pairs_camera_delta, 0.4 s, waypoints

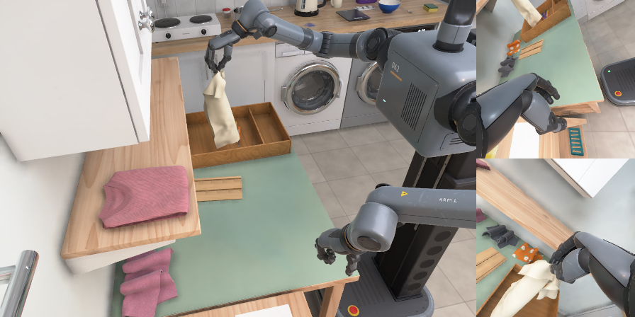R -72 -315 1165, -16 78 60, -97 -2 -23, 0, tips 17 45 121, 24 57 124, 6 56 124, -13 53 121. L 249 258 822, 17 85 49, 56 33 -76, 43, tips 17 -17 124, 26 -77 125, 6 -76 125, -13 -40 67. Base. Camera 1699, -5 -77 -64

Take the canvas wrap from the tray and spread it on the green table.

R: position x=+24 y=+82 z=-125 thumb thumb_x=+3 thumb_y=+16 thumb_z=-8 index index_x=-1 index_y=-13 index_z=-5 middle middle_x=+0 middle_y=-4 middle_z=-2 ring ring_x=+0 ring_y=+0 ring_z=+0 | L: position x=+0 y=+0 z=+0 grip=-1 thumb thumb_x=+0 thumb_y=+0 thumb_z=+0 index index_x=+0 index_y=+0 index_z=+0 middle middle_x=+0 middle_y=+0 middle_z=+0 ring ring_x=+0 ring_y=+0 ring_z=+0 | base forward=+0 left=+0 turn_left=+0.0
